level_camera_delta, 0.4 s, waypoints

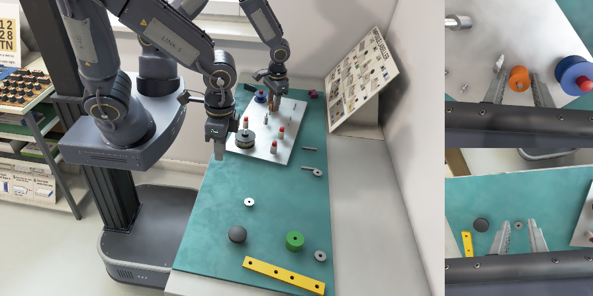R -7 523 589, 0 100 0, 20 0 98, 26. L 198 671 1029, 0 100 0, -36 0 93, 37. Base. Camera 714, 0 66 75, 100 0 0

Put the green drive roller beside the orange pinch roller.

R510506492500500500529 L499490500500500500501 B500500500
